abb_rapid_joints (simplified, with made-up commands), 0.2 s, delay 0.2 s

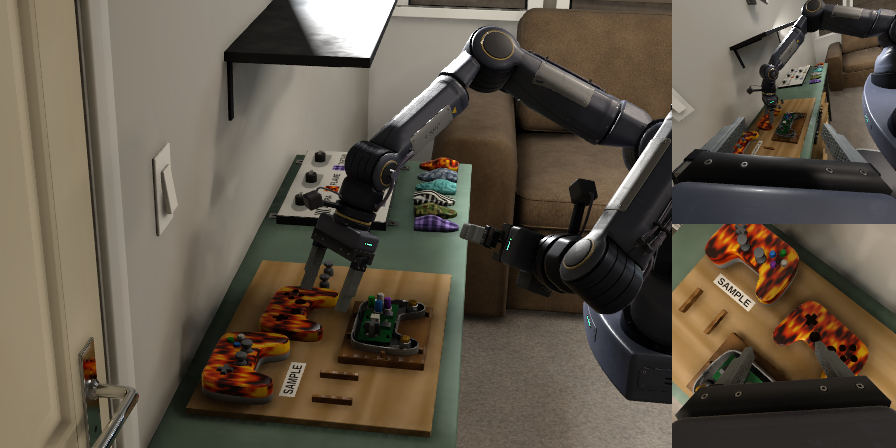R joints -6 65 30 73 124 -42 11, 606 74 903, 29 29 -91, 70 -71 0, 88. L joints 74 7 16 107 47 97 21, 323 346 1132, 44 -86 -26, -86 -31 -40, 110. Torso joints 540. Base. Camera 358 1631 1700, 13 -91 -39, -99 -15 1
T_ROB_R: MoveAbsJ [-6.2,65.5,30.2,72.7,123.6,-42.3,10.8], v10, fine, tool0;
T_ROB_R: g_MoveTo 88.0;
T_ROB_L: MoveAbsJ [74.3,6.9,16.0,107.2,47.3,96.9,20.6], v10, fine, tool0;
T_ROB_L: g_MoveTo 110.0;
Set_torso [540.0];
Set_base [0.0,0.0,0.0];

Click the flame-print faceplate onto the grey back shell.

T_ROB_R: MoveAbsJ [2.2,71.6,40.5,63.9,126.9,-48.0,-18.8], v300, fine, tool0;
